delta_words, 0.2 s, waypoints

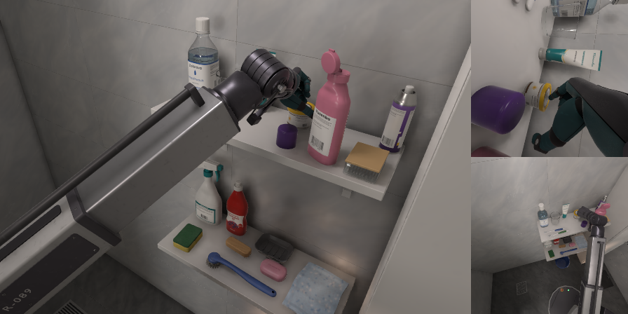R 184 336 729, 78 60 18, -21 -2 98, 46, tips 15 2 122, 18 90 122, 6 36 86, -9 31 79, -18 32 70. Camera 1753, 2 55 83, 100 -4 0

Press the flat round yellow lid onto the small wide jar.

R left 6 up 19 near 1 tipaway 1 cw 4 tipleft 2 open 3t500499500i501503499m500500500r500500498l501500501
